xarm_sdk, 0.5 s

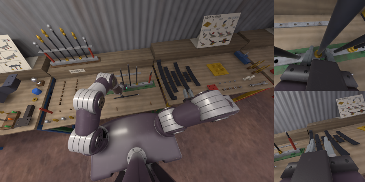R 293 -495 235, 99 -15 0, -15 -99 1, 32. L 561 16 77, 70 -23 -68, -32 -95 -1, 41. Base. Camera 6 -15 907, 48 -9 -87, -19 -98 0
right.set_servo_cartesian([292.7, -494.9, 234.8, 94.9, -89.7, 76.3])
right.set_gripper_position(291)
left.set_servo_cartesian([560.9, 16.5, 76.8, -179.2, -47.0, -19.3])
left.set_gripper_position(369)
base.move(0.0, 0.0, 0.0)

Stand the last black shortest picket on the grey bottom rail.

right.set_servo_cartesian([292.6, -494.9, 234.8, 87.6, -89.7, 83.6])
left.set_servo_cartesian([525.0, 38.2, 100.3, -171.3, -44.4, -30.0])
base.move(-0.1, -0.1, 0.0)
